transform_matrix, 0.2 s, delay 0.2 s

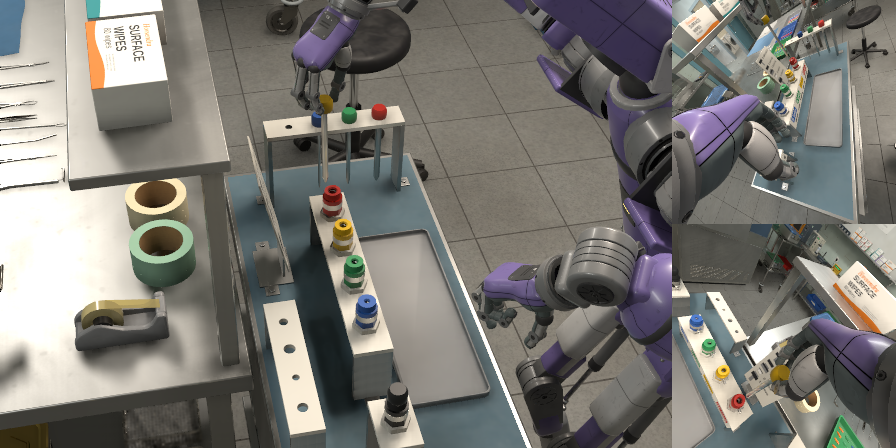R 537 -103 350, 0 -1 -100, 86 51 -1, 22, tips 15 28 124, 24 64 126, 6 65 125, -10 42 58. L 369 331 272, 0 0 -100, -58 82 0, 40, tips 15 -19 125, 23 -74 125, 6 -75 126, -10 -40 66. Base. Camera 773 1155 1268, -15 -72 -68, -98 19 1
right matrix: -0.514 0.858 -0.001 0.537 0.858 0.514 -0.013 -0.103 -0.011 -0.007 -1.000 0.350; gripper: 0.022; thumb: 0.015 0.028 0.124; index: 0.024 0.064 0.126; middle: 0.006 0.065 0.125; ring: -0.010 0.042 0.058
left matrix: -0.818 -0.576 -0.005 0.369 -0.576 0.818 0.000 0.331 0.004 0.003 -1.000 0.272; gripper: 0.040; thumb: 0.015 -0.019 0.125; index: 0.023 -0.074 0.125; middle: 0.006 -0.075 0.126; ring: -0.010 -0.040 0.066
base: 0.000 0.000 0.000

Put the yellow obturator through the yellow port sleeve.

right matrix: -0.515 0.857 0.000 0.524 0.857 0.515 -0.009 -0.027 -0.008 -0.005 -1.000 0.341; gripper: 0.007; thumb: 0.016 0.035 0.123; index: 0.023 0.060 0.124; middle: 0.006 0.062 0.124
left thumb: 0.015 -0.020 0.125; index: 0.023 -0.075 0.126
